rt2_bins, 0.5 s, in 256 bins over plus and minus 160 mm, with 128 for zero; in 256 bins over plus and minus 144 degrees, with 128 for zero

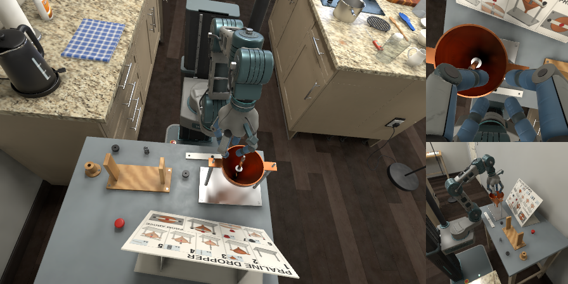R 450 64 282, 18 3 -98, -55 -83 -12, 39, tips 0 -29 157, 29 0 158, 0 29 158, -30 0 158. Base. Camera 778 -69 846, -51 12 -85, 0 99 14

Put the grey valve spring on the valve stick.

0 94 42 104 125 129 131 193 128 128 128 128 128 128 128 128 128 128 128 128 128 128 128
